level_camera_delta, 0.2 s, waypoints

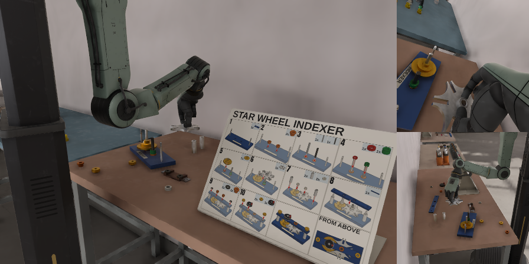R -53 310 1183, 0 100 0, -25 0 97, 9, tips 22 35 129, 25 71 132, 8 55 76, -13 51 67. Base. Camera 442, 0 27 96, 100 1 0

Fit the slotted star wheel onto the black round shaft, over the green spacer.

R476499504501482501491t499504497i502487492m500500500r500499501 B500500500
